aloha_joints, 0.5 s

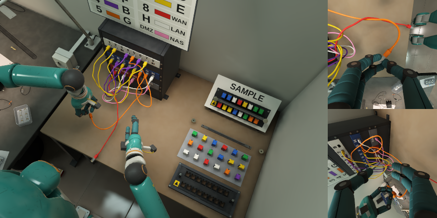R joints 24 51 -22 133 34 -52 -138, 475 -133 198, 74 52 -42, -49 0 -87, 42, tips 0 -30 145, 12 29 147, -12 29 147. L joints 83 38 -60 96 82 -100 68, 452 63 175, -1 2 -100, -100 9 1, 0, tips 0 6 144, 12 -10 147, -12 -1 144. Torso joints 480. Base. Camera 162 -395 1171, 40 17 -90, 46 -89 3
[1.447, 0.663, -1.042, 1.679, 1.436, -1.752, 1.182, 0.00, 0.000, 0.006, 0.144, 0.012, -0.010, 0.147, -0.012, -0.001, 0.144, 0.420, 0.888, -0.379, 2.327, 0.586, -0.901, -2.410, 0.33, 0.000, -0.030, 0.145, 0.012, 0.029, 0.147, -0.012, 0.029, 0.147, 0.480, 0.000, 0.000, 0.000]

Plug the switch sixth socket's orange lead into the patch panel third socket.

[1.446, 0.664, -1.038, 1.676, 1.439, -1.748, 1.171, 0.00, 0.000, -0.004, 0.140, 0.012, 0.004, 0.141, -0.012, 0.003, 0.142, 0.513, 0.997, -0.663, 2.290, 0.316, -0.533, -2.667, 0.33, 0.000, -0.031, 0.145, 0.012, 0.029, 0.147, -0.012, 0.029, 0.147, 0.480, 0.000, 0.000, 0.000]
